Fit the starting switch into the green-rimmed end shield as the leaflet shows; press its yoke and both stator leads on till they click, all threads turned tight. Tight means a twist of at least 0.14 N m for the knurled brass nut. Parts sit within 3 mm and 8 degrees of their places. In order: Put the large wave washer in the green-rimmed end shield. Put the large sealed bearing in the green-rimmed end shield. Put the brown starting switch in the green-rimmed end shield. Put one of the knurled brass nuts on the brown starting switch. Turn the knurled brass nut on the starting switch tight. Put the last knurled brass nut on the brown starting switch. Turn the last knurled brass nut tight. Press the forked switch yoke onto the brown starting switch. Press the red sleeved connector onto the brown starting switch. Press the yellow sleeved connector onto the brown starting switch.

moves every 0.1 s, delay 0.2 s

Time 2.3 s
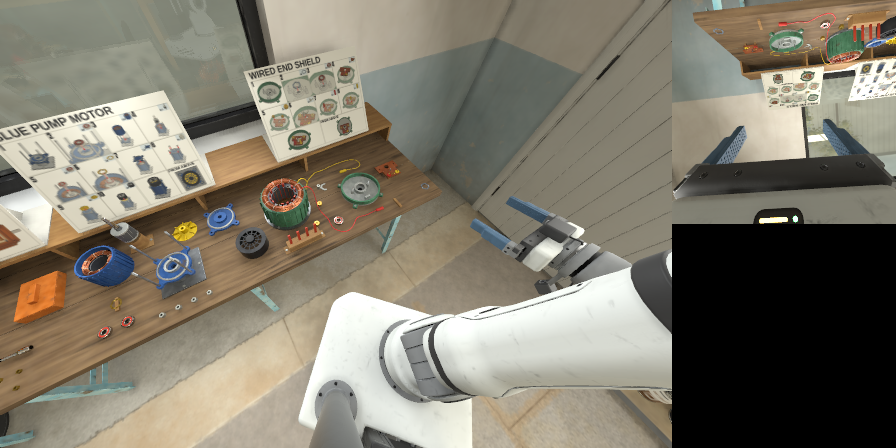C558 R579598322449522583415496448110e555512258

hold
R500502500
R500506500e500506500
R500512500e499512500
R500517500e498519499
R500522500e501522500
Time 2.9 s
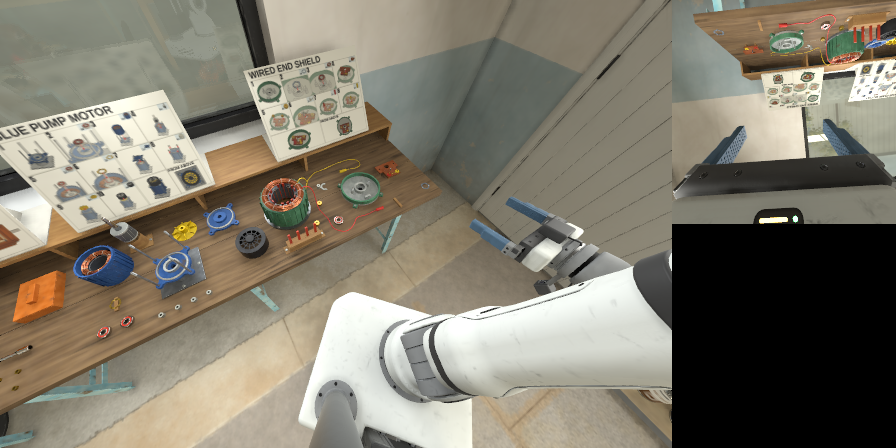C558 R579598322449522583415496448110e555511258

R500528500e505524501
R500528500e505524501
R500524500e502523500
R500522500e500522500
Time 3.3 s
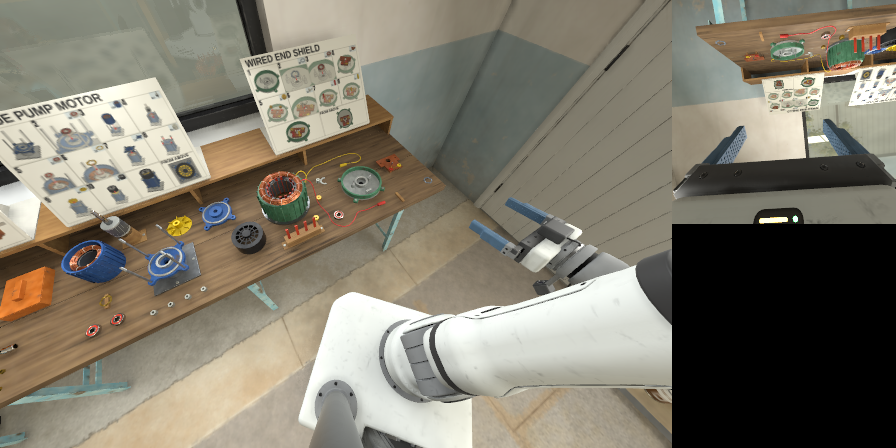C558 R579599322449522583415497448110e556511258

R500522500e500522500
R500523500e500522500
R500521500e499522500
R500521500e499522500
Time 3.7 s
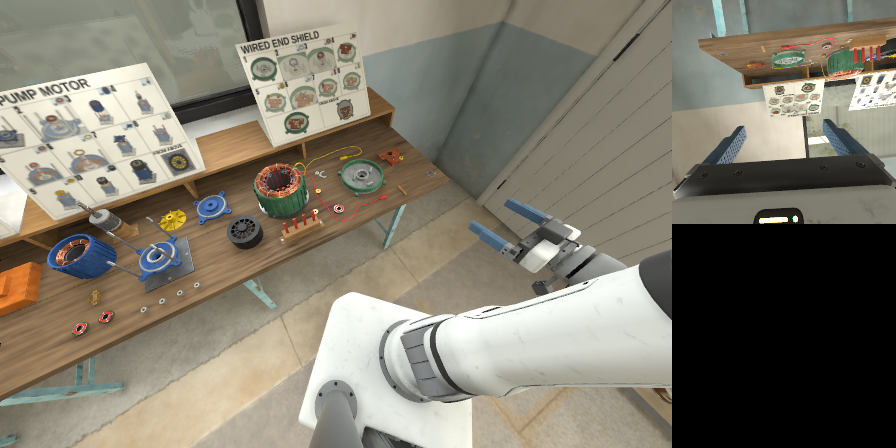C558 R579600322449522583415496448110e557511259

R500522500e499522500
R500522500e500523500
R500522500e499522500
R500522500e499522500
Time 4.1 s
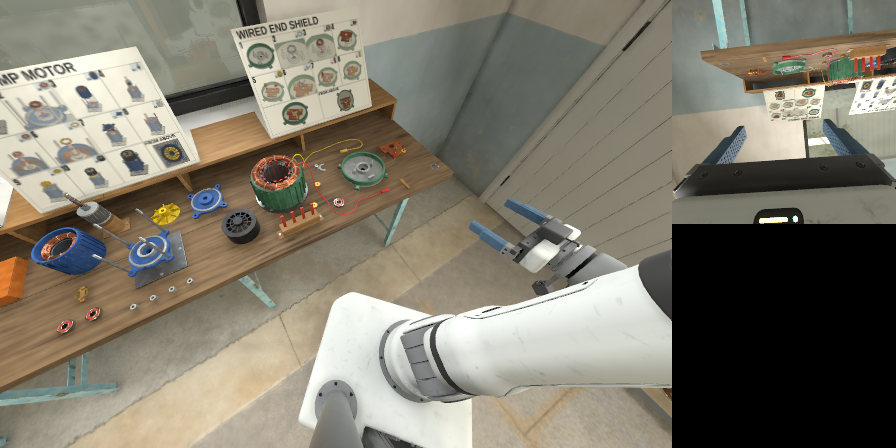C558 R579599322449522583415496448110e557511259

R500523500e500523500
R500522500e499523500
R500522500e499523500
R500519500e496522499
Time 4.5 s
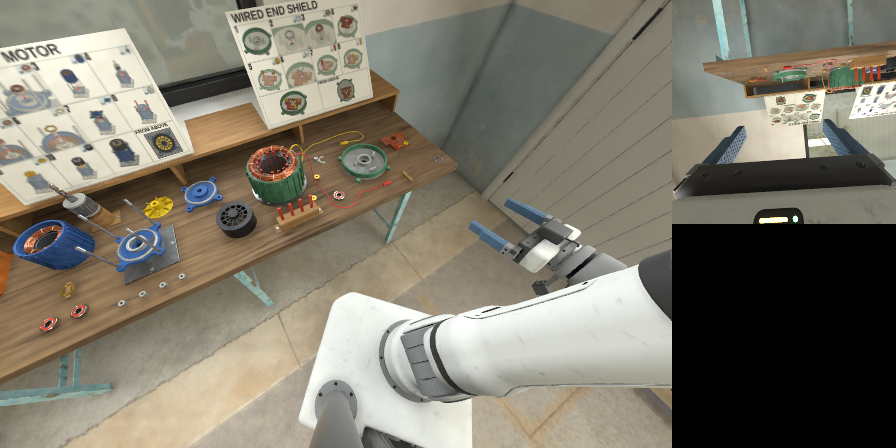C558 R579599322449522583415496448110e557511259

R500514500e493520498
R500508500e494512499
hold
hold
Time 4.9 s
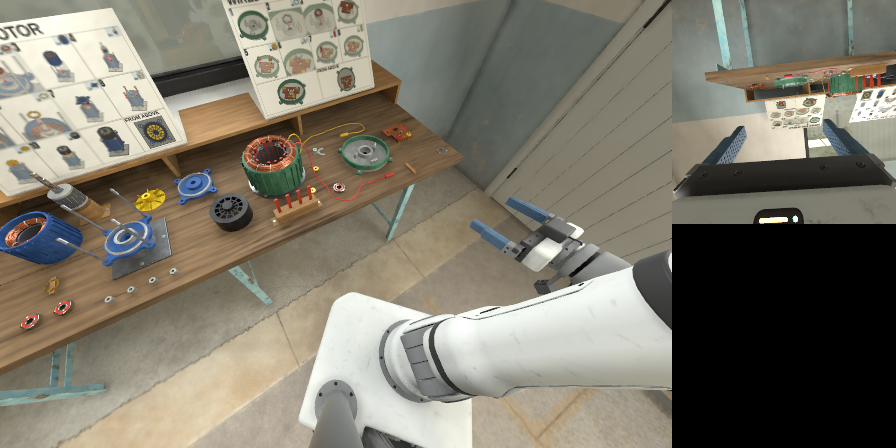C558 R579598322449522583415496448110e555511258

hold
hold
R500499507498497498460
R501498516496494496460
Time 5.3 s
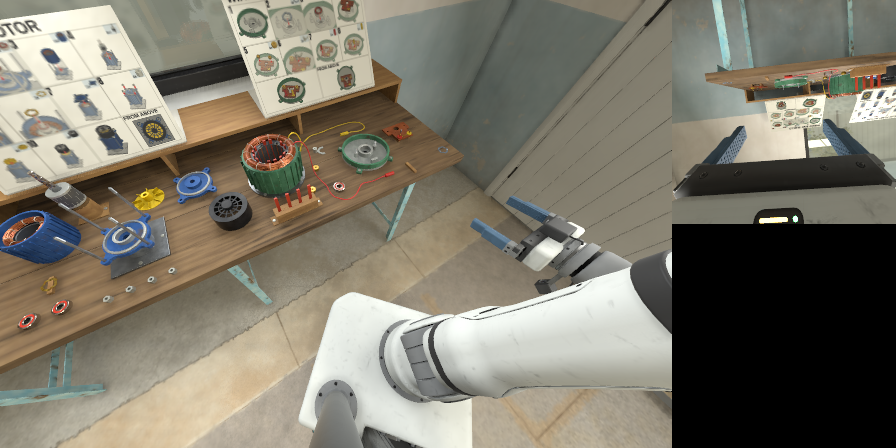C558 R579598322449522583415496448110e555512258

R503496529493488491460
R505496540491483487460
R506495549488477482460
R506496553487473479460
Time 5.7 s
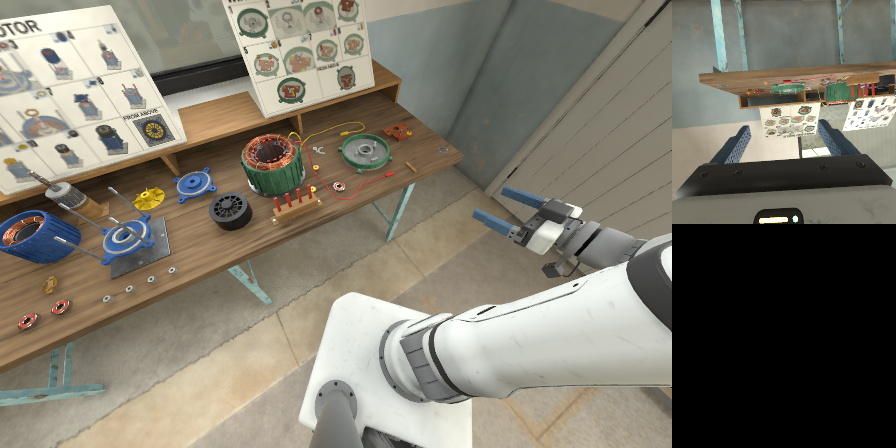C558 R580596330442532575421500439092e555512260

R506496554488471475463
R506498554490471473500
R506499552492471471500
R506500550494470470500
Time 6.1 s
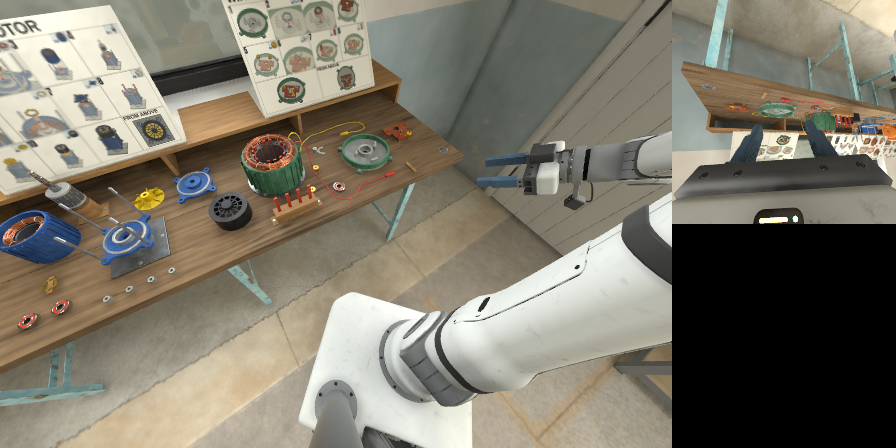C558 R582595350434561543451507413056e560514269

R505501549497470470500
R505503548499470470500
R505507548502470469500
R505510547504470469500
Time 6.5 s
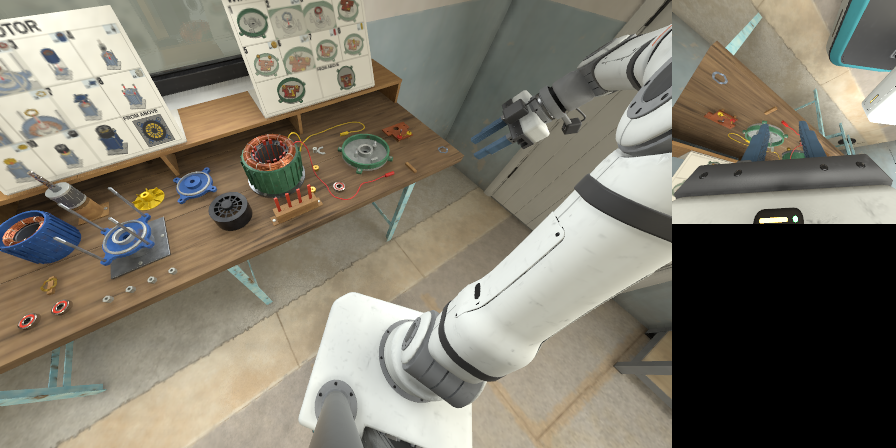C558 R584595370453587513495512401042e564518286

R505516545507470470500
R505523544509470471500
R505531543510470473500
R505536541511471474500
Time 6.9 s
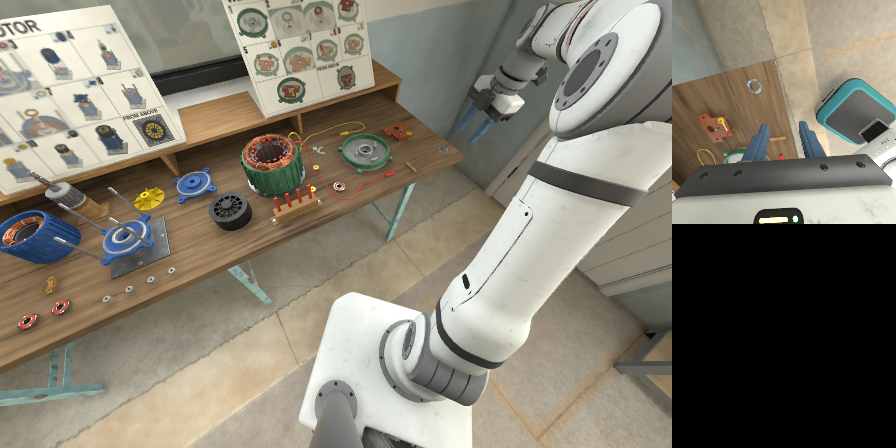C558 R586600389490599507541511409042e561523299

R505536536511474478500
R503532529510479483500
R502524520507486489500
R502516511505492494500
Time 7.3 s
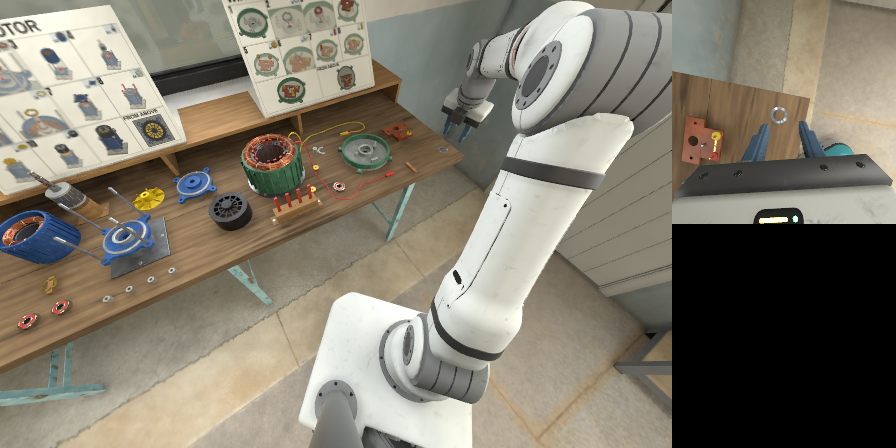C558 R588613405517596523574503433042e557526306

R502507504502496497500
hold
hold
hold
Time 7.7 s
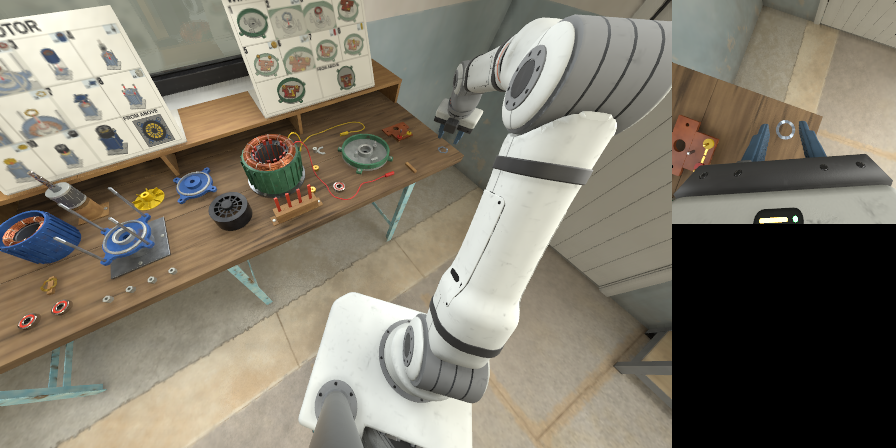C558 R588618410522593530581500442042e556528309

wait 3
R500506499
R500513499
R500520499
R501520500
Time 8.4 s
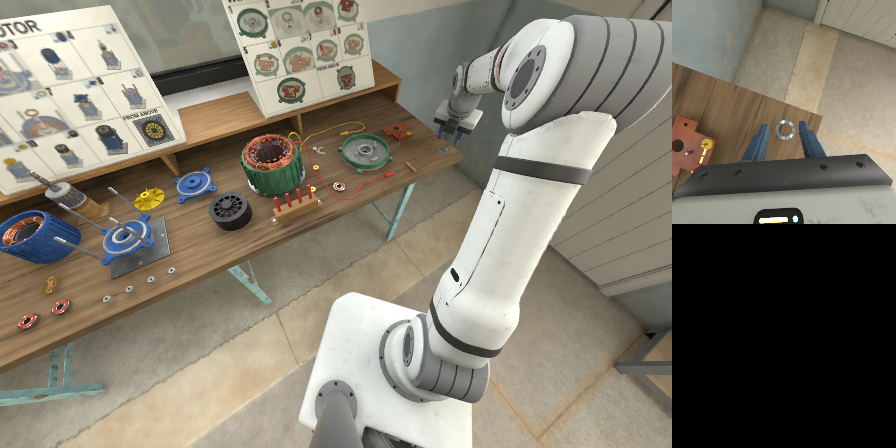C558 R588620409522593530581500441042e556528309

R501516500501500500500
R500511500
hold
hold
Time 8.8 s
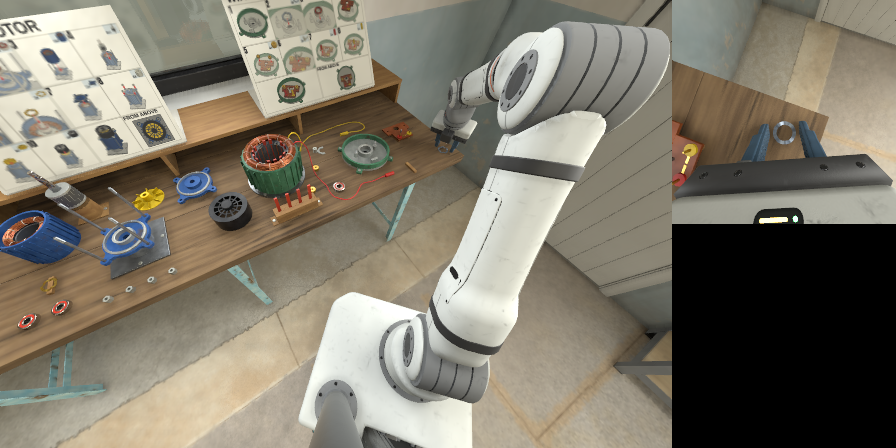C558 R588627409522593530581500441042e557530312

hold
R500501500500500500485
hold
hold
R501501499
